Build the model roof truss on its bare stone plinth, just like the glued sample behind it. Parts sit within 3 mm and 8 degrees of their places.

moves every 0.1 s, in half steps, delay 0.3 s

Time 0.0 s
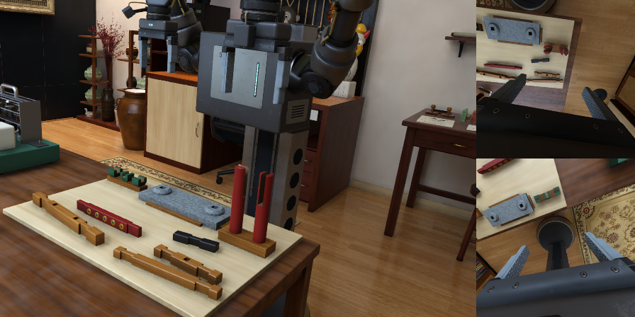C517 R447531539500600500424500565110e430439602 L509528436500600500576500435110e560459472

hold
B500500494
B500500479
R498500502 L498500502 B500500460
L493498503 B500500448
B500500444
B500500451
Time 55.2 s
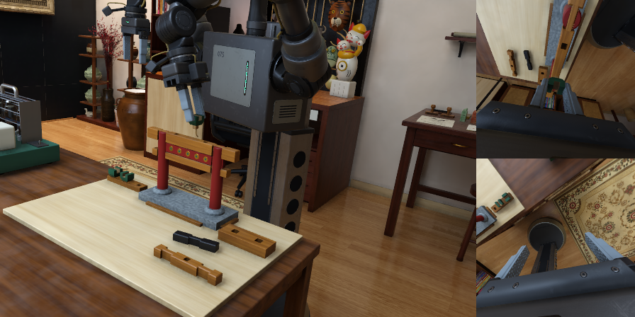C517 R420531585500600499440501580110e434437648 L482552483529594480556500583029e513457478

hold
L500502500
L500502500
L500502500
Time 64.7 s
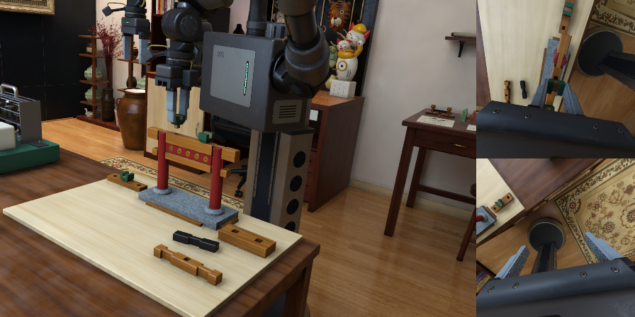C517 R420531585500600499440500580110e434437648 L468555492500600500556500583029e522465465

L500510500e498498502
L500518502
L500520502
L500516500
L500516500
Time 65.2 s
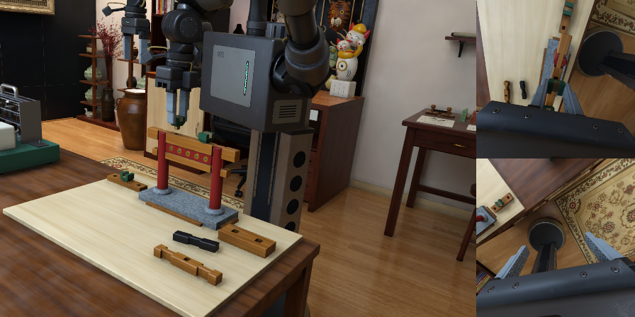C517 R420531585500600499440500580110e434437648 L468557492500600500556500583029e521465465

L500518500
hold
L500504500
hold
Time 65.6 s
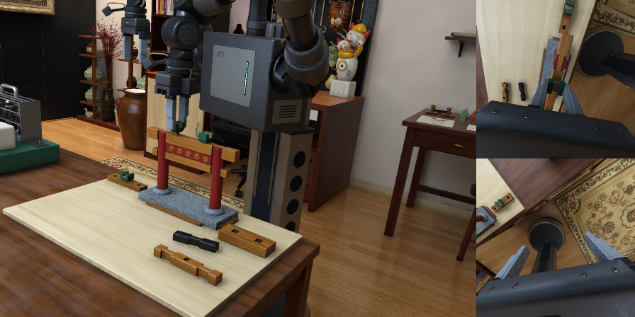C517 R420531585500600499439500580110e434437648 L468560492500600500556500583029e520467464

hold
L500500500500500500515
hold
hold
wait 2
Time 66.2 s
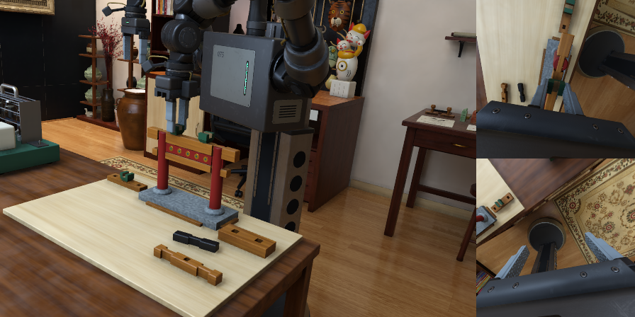C517 R420531585500600499440500580110e434437648 L468561492500600500556500583030e519468464

hold
L502488498
L502466498
L505454483
L510458455
L517474424500500500497
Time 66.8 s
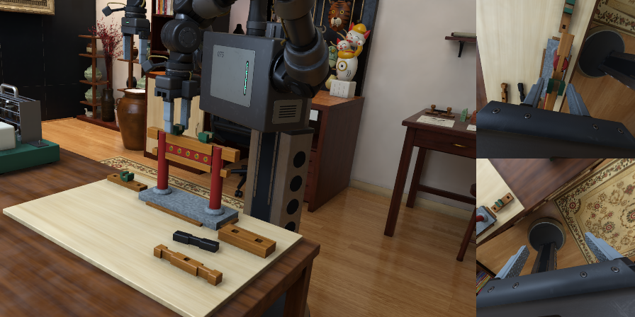C517 R420531585500600499440500580110e434437648 L468559492500600500556500583044e521466465

L523492405e550508478
L524508397e545516475
L527518395e537524474
L526526399e531528473
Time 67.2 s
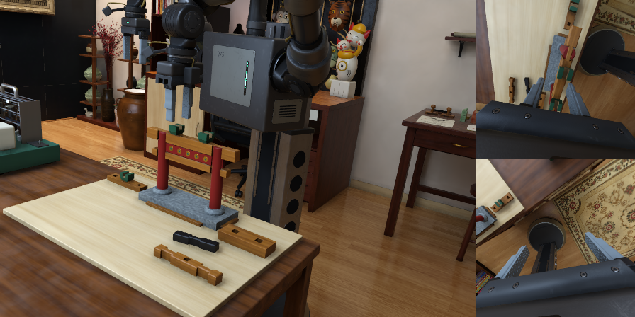C517 R420531585500600499440501580110e434437648 L471552481500600500556500583041e530466462

L524534399e525530474
L524542401
L523548403
L523554405e512552468
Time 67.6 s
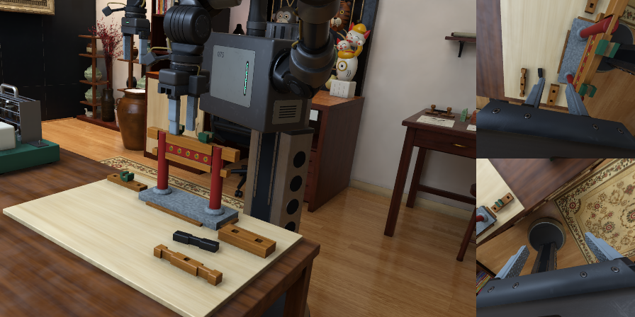C517 R420531585500600499439501580110e434437648 L475555462500600501556500583041e536470458

L520558410e507556469
L519566414e503558470
L518572422e499562471
L516580432e497570471
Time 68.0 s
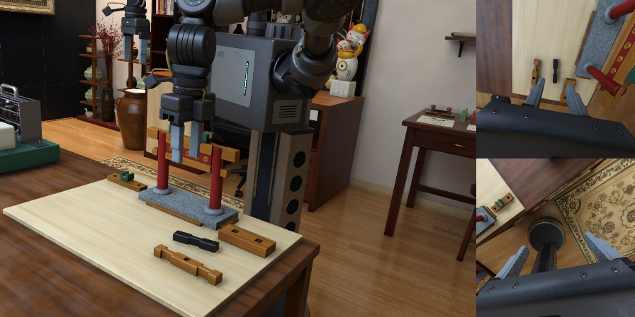C517 R420531585500600499440500580110e434437648 L480564442500600501556500583041e540478452

L512588441e497574473
L510586457e494568479
L505578472e497562483
L500560486e498552487
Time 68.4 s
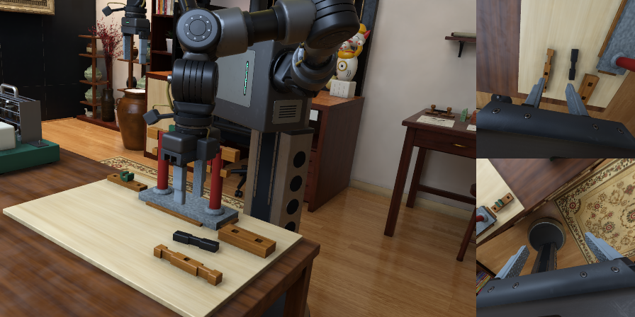C517 R420531585500600499440500580110e434437648 L484579426500600501556499583041e540491446

L501540494e497530493
L500524500e500512498
L500510502e502508498
Le502506498
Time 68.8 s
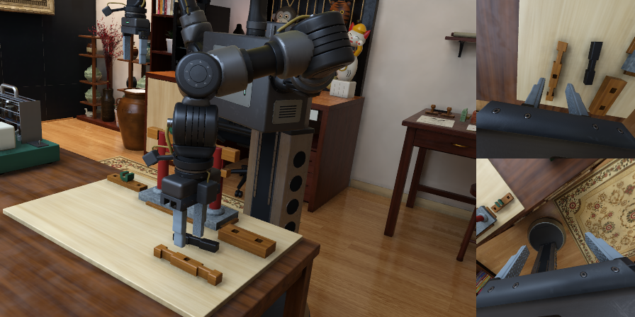C517 R420531585500600499439500580110e434437648 L486595419500600500556500583041e538504442

L500500500
hold
hold
hold
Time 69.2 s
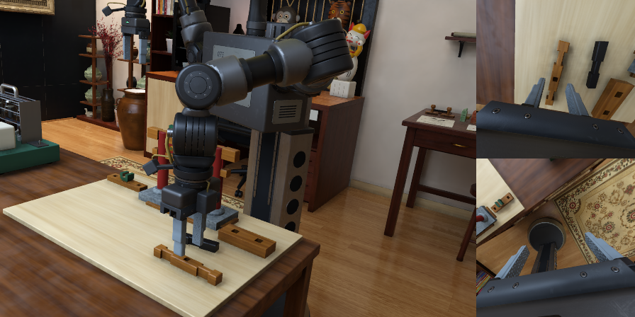C517 R420531585500600499440500580110e434437648 L486598419500600500556500583041e538506442

hold
L498520500
L498540500
L498548500e495536495
L500540500e497536495
L500524500
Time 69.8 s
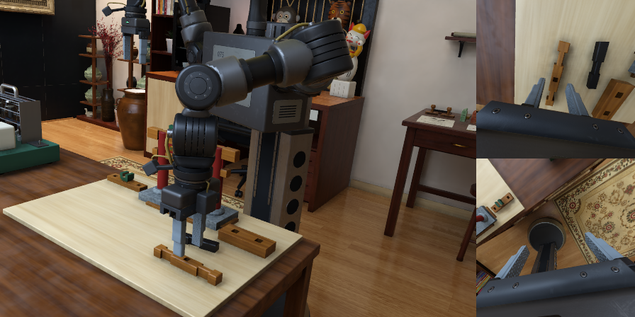C517 R420531585500600499439500580110e434437648 L486599419500600500556500583041e538507442

L500508500
hold
L500500502500500500460
hold
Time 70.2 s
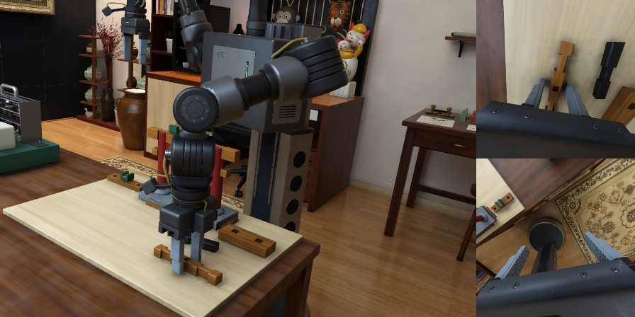C517 R420531585500600499439500580110e434437648 L486608419500600500556500583041e537513441

hold
hold
hold
hold
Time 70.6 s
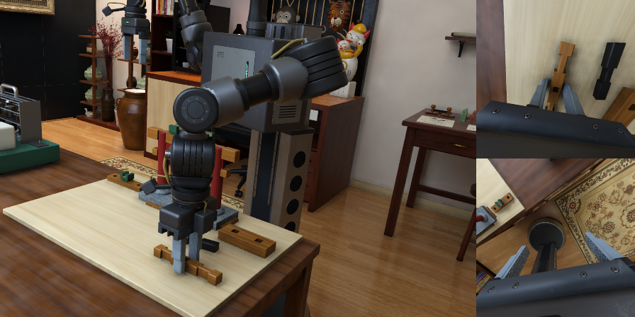C517 R420531585500600499440500580110e434437648 L485608419500600500556500583019e537513441

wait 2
L500470502
L499436504
L500408512
L500396524
L495394538e512432514
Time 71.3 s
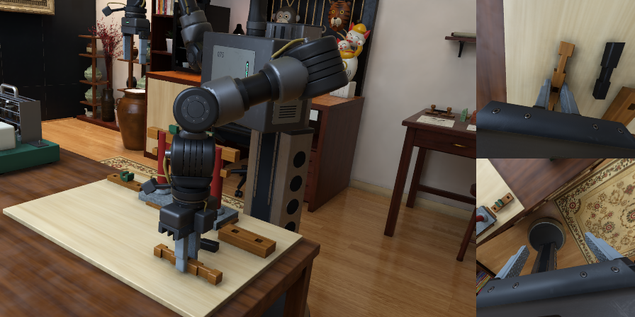C517 R420531585500600499440500580110e434437648 L485606419500600500556500583019e537512441

L493398550e509424520
L491402561e508418526
L492410572e506426525
L492418580e503426529
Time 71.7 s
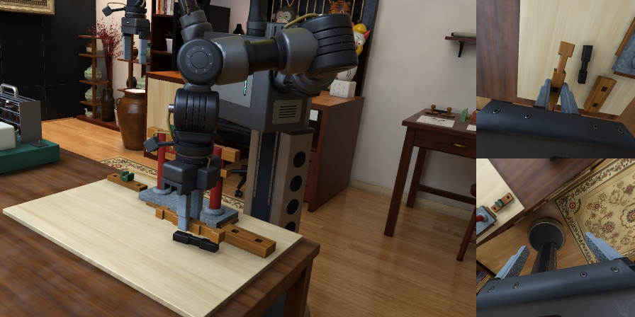C517 R420531585500600499440500580110e434437648 L485583425499600500556501583019e542497444

L491428586e501436529
L490436592e499446528
L489440600e494442533
L488448605e490444535
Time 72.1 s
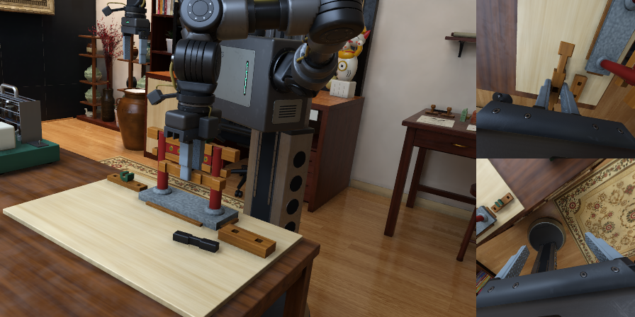C517 R420531585500600499440500580110e434437648 L483567437499600499556501583019e543485448

L487458609e484454532
L487470609e479464527
L487478607
L489492596
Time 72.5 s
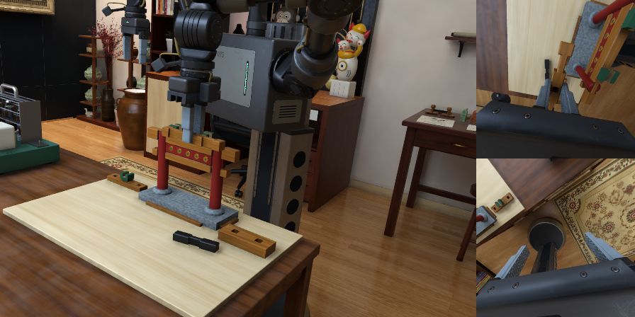C517 R420531585500600499440500580110e434437648 L481554460500600499556501583019e541471456

L490506579
L495514554
L497516530
L498512512
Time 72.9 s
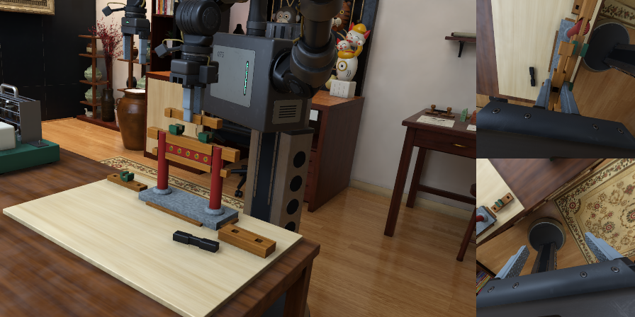C517 R420531585500600499440500580110e434437648 L478550480500600499556501583019e535467460

L499508504
L500504500
hold
hold
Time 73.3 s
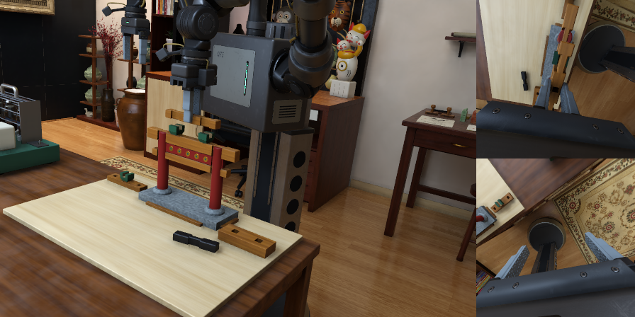C517 R420531585500600499439500580110e434437648 L478553486500600500556500583019e533467460

hold
L500508500
L500516500500498500500
L500518500
L500514500
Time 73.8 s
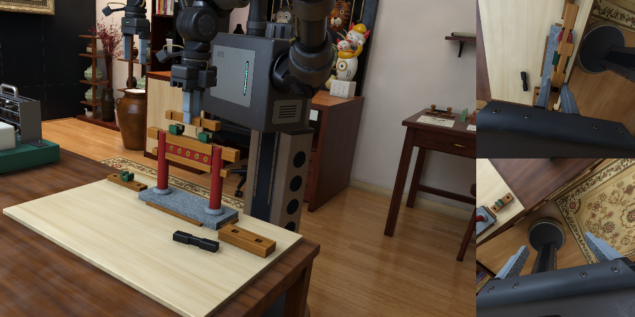C517 R420531585500600499439500580110e434437648 L478553486500600500556500583019e533468460

L500514500
L500516502
L500512500
hold
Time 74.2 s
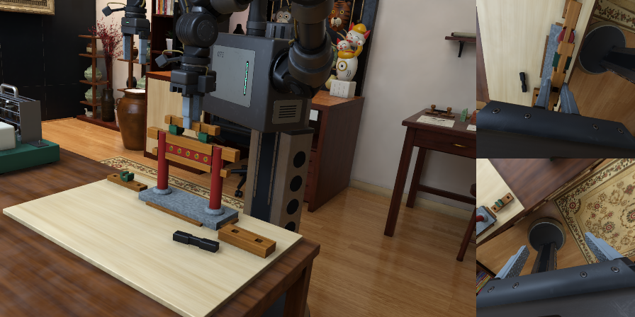C517 R420531585500600499440500580110e434437648 L478557486500600500555500583019e531470459

hold
hold
L502500500500500500515
hold
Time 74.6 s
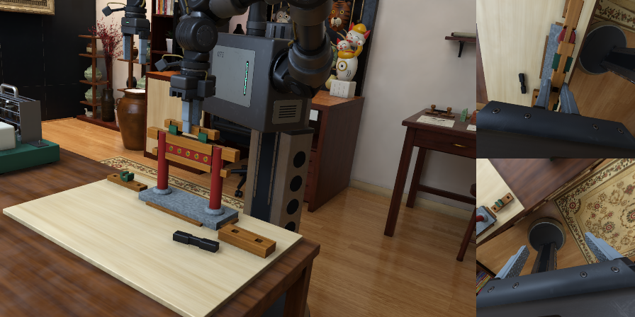C517 R420531585500600499440500580110e434437648 L478559486500600500555500583019e531471458

hold
hold
hold
hold
L498492502
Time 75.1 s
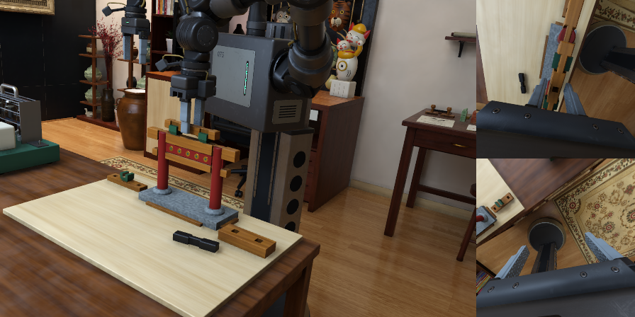C517 R420531585500600499440500580110e434437648 L478559486500600500555500583034e531471458

L498472502
L491452507e506468523
L472444520
L449450536498500500503
L426470550
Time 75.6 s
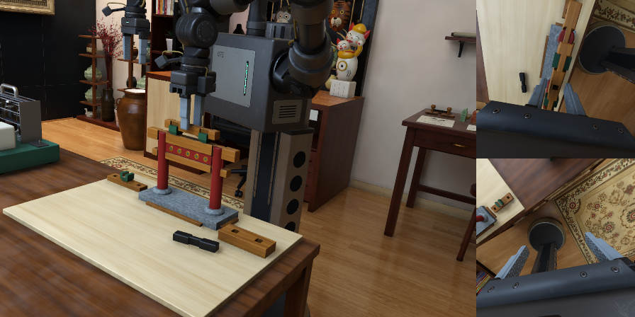C517 R420531585500600499440500580110e434437648 L477554486500600500555500583034e532468460

L415494556
L413516558
L417530557
L422544553e410520541
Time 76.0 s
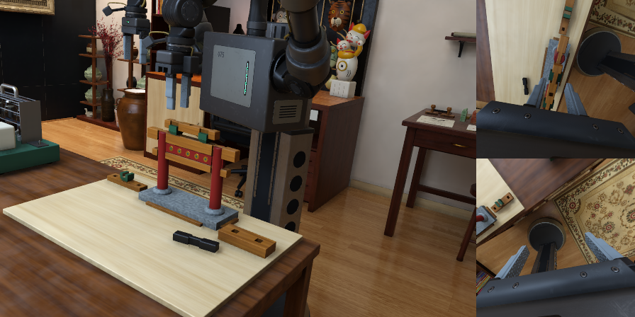C517 R420531585500600499440500580110e434437648 L463547495500600499555500583037e519463469

L426556550e414530540
L433568545e419542533
L440578540e424552527
L450586532e431558520
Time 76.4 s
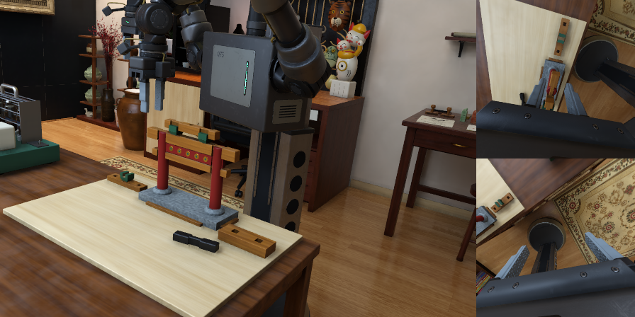C517 R420531585500600499439500580110e434437648 L449554505501600499555500583037e504465476

L461594526e438562516
L470598519502502502500
L480594513
L488584508
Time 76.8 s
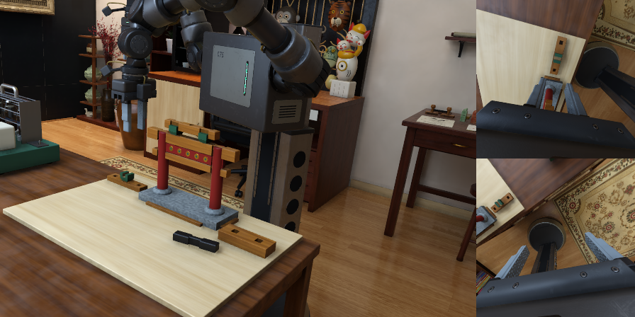C517 R420531585500600499440500580110e434437648 L436573514501600500555500583037e484478483

L495566503
L498548502
L500528500
L500514500
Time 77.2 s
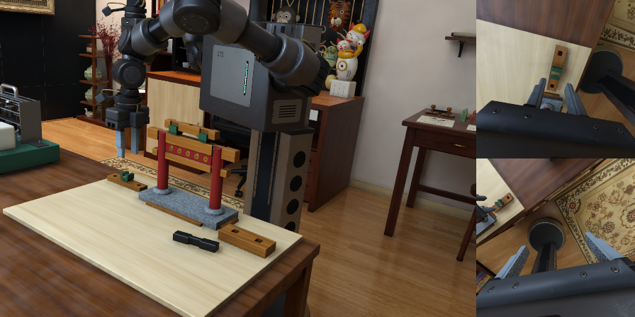C517 R420531585500600499439500580110e434437648 L433590516500600500556500583037e477491484

hold
hold
L500520500
L500538500498498500500
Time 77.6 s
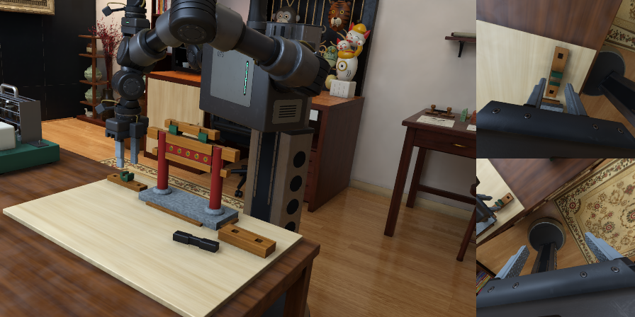C517 R420531585500600499440500580110e434437648 L433594516500600500556500583037e476494483

L500546500
L500536500500500500500
L500522500
hold
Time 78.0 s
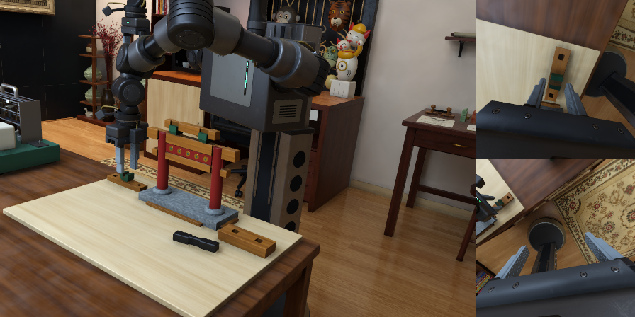C517 R420531585500600499440500580110e434437648 L433599516500600499555500583037e474497484

hold
L500500502500500500463
hold
hold
hold
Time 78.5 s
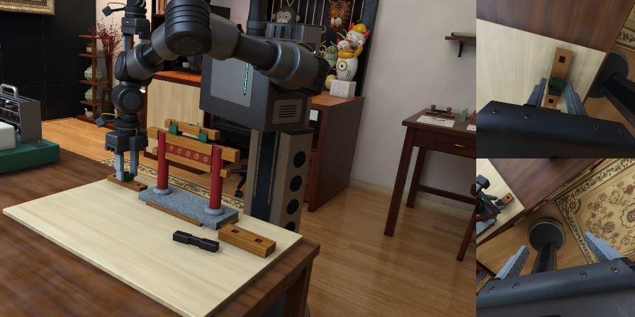C517 R420531585500600499440500580110e434437648 L432603516500600500555500583037e473500484

hold
hold
hold
hold
L502476500
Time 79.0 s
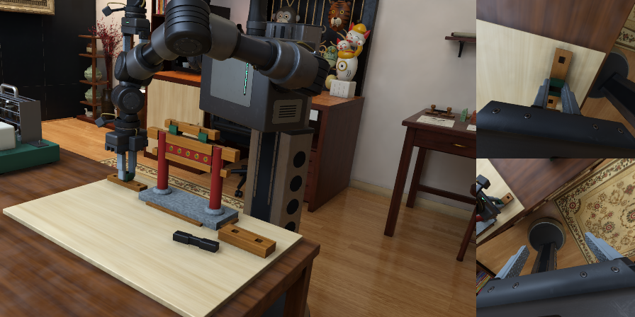C517 R420531585500600499440500580110e434437648 L432603516500600500555500583023e473500484

L502448500
L500418500e521436506
L500400500
L500390500
L503388496
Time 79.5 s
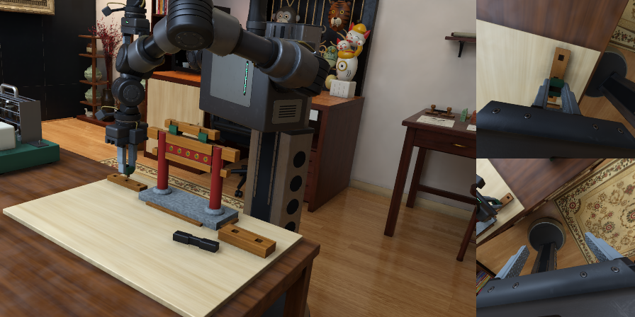C517 R420531585500600499439500580110e434437648 L432594516500600500555500583023e476493484

L516394489
L532398479
L551410466
L564420456
